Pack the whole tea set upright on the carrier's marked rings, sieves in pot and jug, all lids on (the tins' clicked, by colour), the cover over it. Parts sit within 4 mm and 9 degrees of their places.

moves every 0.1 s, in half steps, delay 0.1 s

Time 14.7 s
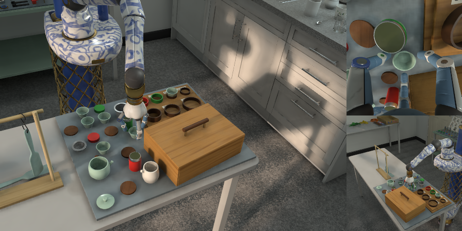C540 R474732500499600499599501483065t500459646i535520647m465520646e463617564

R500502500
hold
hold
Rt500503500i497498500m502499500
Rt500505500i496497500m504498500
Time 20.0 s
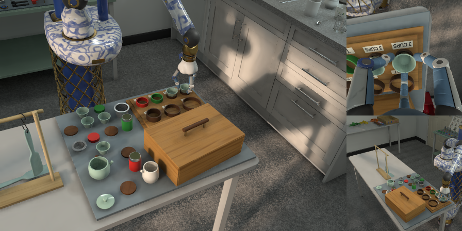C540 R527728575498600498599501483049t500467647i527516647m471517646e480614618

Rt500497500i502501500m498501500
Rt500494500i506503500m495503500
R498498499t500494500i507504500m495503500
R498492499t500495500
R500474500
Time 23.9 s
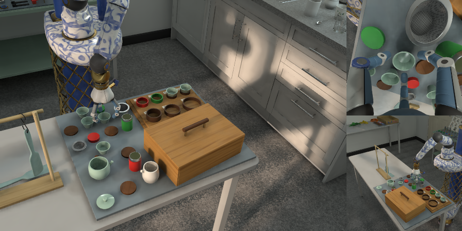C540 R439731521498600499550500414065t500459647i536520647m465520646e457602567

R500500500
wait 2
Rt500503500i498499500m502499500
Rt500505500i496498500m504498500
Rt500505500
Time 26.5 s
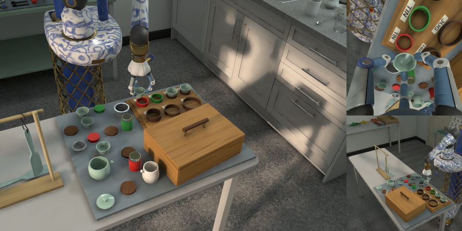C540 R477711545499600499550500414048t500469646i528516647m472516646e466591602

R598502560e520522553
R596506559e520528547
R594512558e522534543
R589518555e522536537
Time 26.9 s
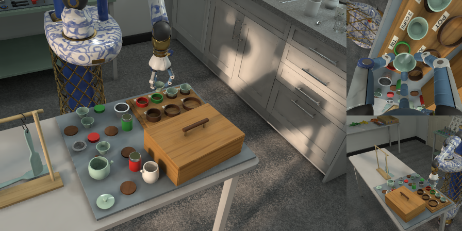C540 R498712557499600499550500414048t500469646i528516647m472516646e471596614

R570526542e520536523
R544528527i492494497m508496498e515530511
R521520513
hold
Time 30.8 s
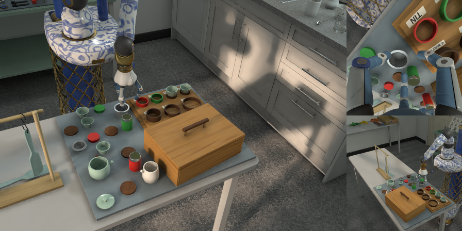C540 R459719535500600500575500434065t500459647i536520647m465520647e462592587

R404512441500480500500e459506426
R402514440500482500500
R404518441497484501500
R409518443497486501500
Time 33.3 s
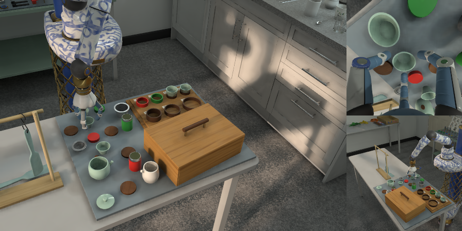C540 R423732513498600500587501450065t500460647i535520647m465520647e444601555

Rt500505500m504498500
Rt500505500i495497500m504498500
Rt500505500i495497500m504498500
Rt500505500i495497500m504498500
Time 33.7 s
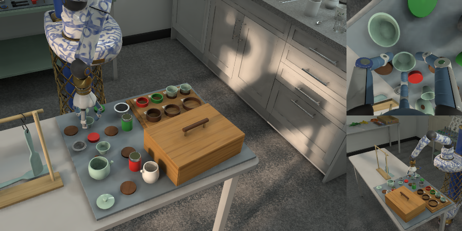C540 R423732513498600500587501450053t500466647i530517647m469518647e444601555

Rt500501500i499500500m504498500
Rt500501500i498499500m501500500
Rt500505499i494496498m504497499
Rt500509497i489493496m508495497
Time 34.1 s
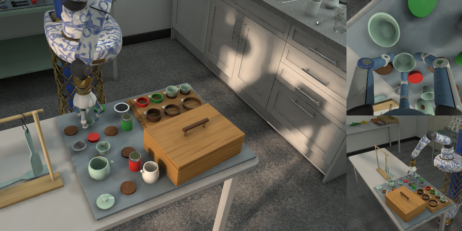C540 R423732513498600500587501450050t500467647i529517647m471517647e444601555

R500496500m509495497
R505480504t500507498i491495497
R517464512
R546456528
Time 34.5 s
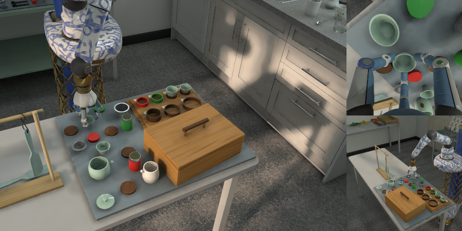C540 R424729513499600500587501450047t500469646i527516647m472516646e444600556

R574456545
R589464555e547472574
R593472556e548480577
R597478557e545484576
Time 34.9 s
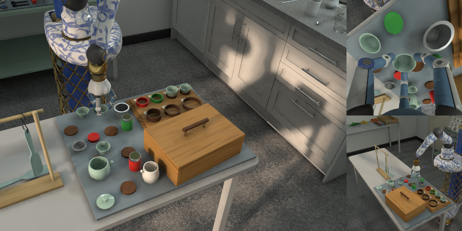C540 R439721523499600499587501450047t500469646i527516647m472516646e451592569

R598480560e539488574
R598482560e535492573
R597484557e532498569
R597486557e530502569
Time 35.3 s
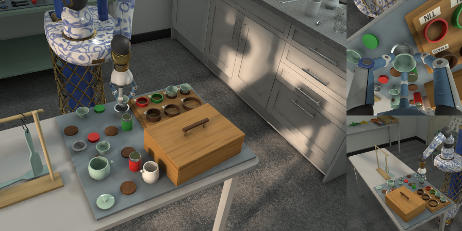C540 R463716536498600499587501450047t500469646i527516647m472516646e461590589

R596490559e527506566
R598490560e526510563
R599492558e524514561
R596494559e522518556
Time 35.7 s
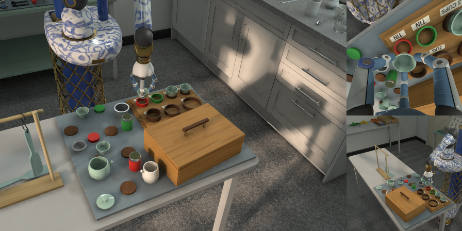C540 R481714547499600499587501450047t500469646i527516647m472516646e466591600

R596494559e520520553
R597496557501500498500e522524549
R597498557e521530545
R597502557e520534540
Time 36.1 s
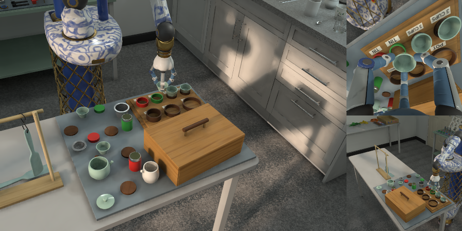C540 R505713561499600499587500450047t500469646i527516647m472516646e472597614

R597504557e522538535
R592510553e522542528
R580516545e519542519
R553518530e513532511
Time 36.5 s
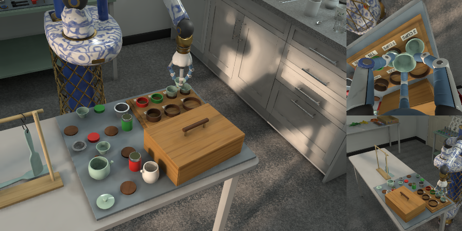C540 R522715571499600499587500450047t500469646i527516647m472516646e475604619

R525514514
R507508504
hold
hold
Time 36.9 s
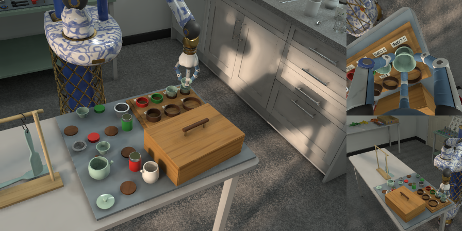C540 R528718575499600499587500450047t500469646i527516647m472516646e478609621

hold
hold
R500506500497500501500
R499514502495500503500
R499526502
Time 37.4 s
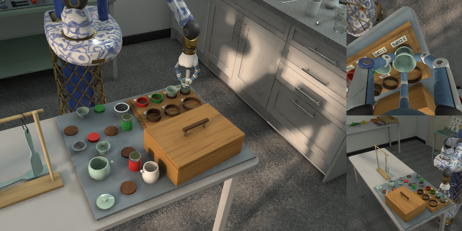C540 R527718574499600499587500450047t500469646i527516647m472516646e478609621

R500534500
R498528499
R500514500
hold
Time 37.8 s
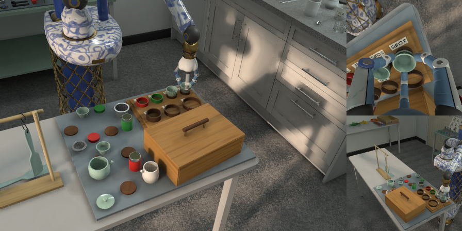C540 R527724574498600497587500450047t500469646i527516647m472516646e479613621

hold
R500502500t500505499i494496498m507497498
Rt500502500i498499500m502499500
Rt500499500i501500500m499500500
R500502500t500499500i501501500m499501500
Rt500498500i502501500m498501500
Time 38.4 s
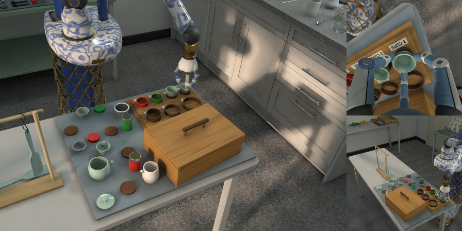C540 R527725575499600497587500450048t500468647i528516647m471517647e479614621

Rt500497500i502502500m498501500
R500498500t500494500i505503500m495503500
R500492500t500493500i506504500m495503500
R498472499
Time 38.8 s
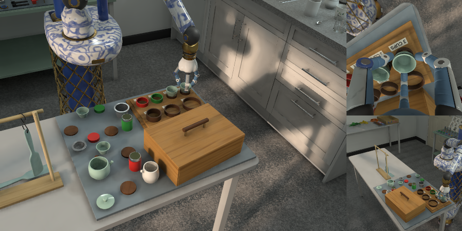C540 R527725575499600497587500450055t500465647i530518647m468518647e479614621

R491456497t500497500i503501500
R459458484e482458503
R421474470502498501500e477450494
R399486461
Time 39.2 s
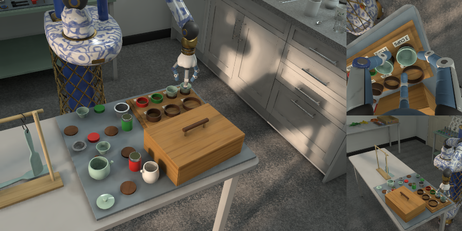C540 R524718573499600497587499450065t500459647i535520647m465520647e477608622

R394496457
R394502457501498503500
R394504457e477464461
R394504457500496500500e478468457
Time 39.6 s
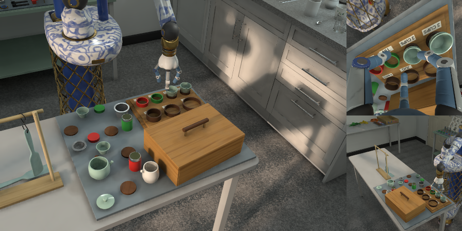C540 R502717565499600498587500451065t500459647i535520647m465520647e471597615

R392506456
R392508456501498503500
R396508457501498503500
R394508457500496500500e467482432
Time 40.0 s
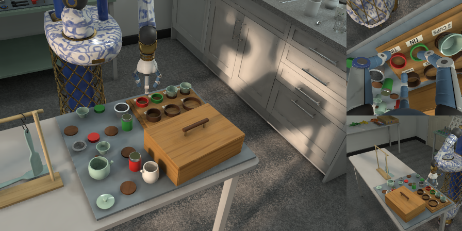C540 R477718554499600499588501453065t500459647i535520647m465520647e464588600

R394508457
R395510455500498500500
R395510455501498503500
R395510455501496503500
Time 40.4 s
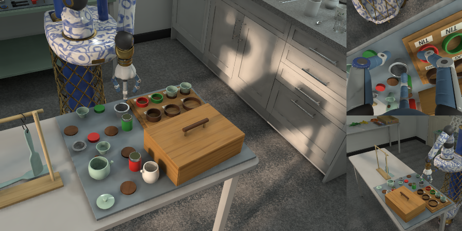C540 R457720546499600499589500455065t500459647i535520647m465520647e457586588

R396512457e450500427
R394514457500498500500e447506426
R394514457500498500500e443508429
R402514459e443512435
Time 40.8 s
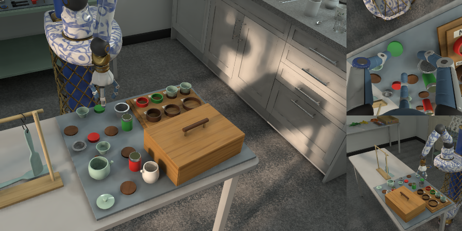C540 R434722537499600500590501457065t500459647i535520647m465520647e446586572

R411516462e447514443
R437514473e463514458
R465512486e478510476
R485506495
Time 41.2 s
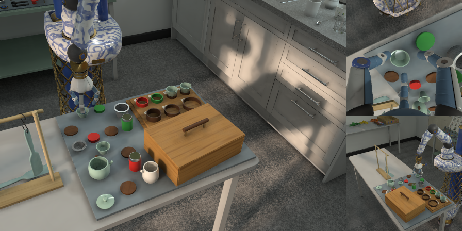C540 R416726530499600500590501457065t500459647i535520647m465520647e435589559

hold
hold
hold
hold
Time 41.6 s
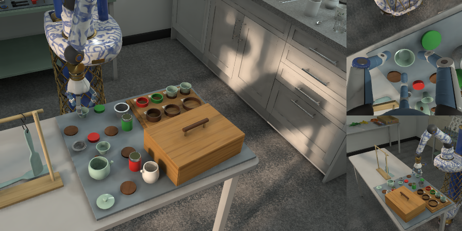C540 R414727529498600500590501457065t500459647i535520647m465520647e434589558

R501516498
R501530498
R501526498
hold
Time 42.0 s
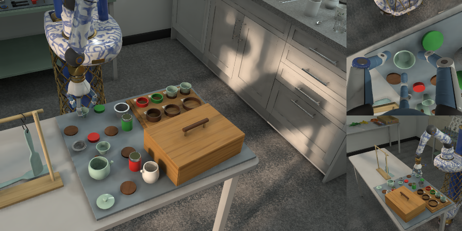C540 R414730529498600500590502457065t500459647i535520647m465520647e433591556

R500502500
hold
hold
hold
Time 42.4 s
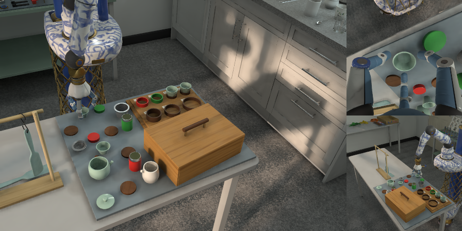C540 R414731529498600500590502457065t500459647i535520647m465520647e433592555

Rt500505500i496497500m504498500
hold
Rt500505500i495497500m504498500
Rt500506500i495498500m504498500
Rt500506500i495498500m504498500
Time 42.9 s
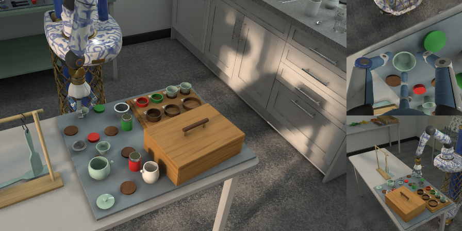C540 R414731529498600500590501457056t500464647i531518647m468519647e433592555

Rt500506500i495497500m504498500
Rt500499500i500499500m504497500
Rt500503499i496497499m503498499
Rt500507498i491495497m507496498
Rt500509497i490494496m508496497
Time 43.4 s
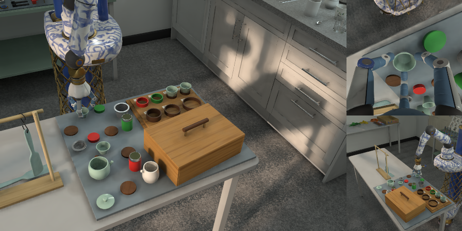C540 R414731529498600500590501457049t500468647i528517647m471516647e433592555

R502490501
R507470504
R527454513500496500500m508495497
R561450524500494500500
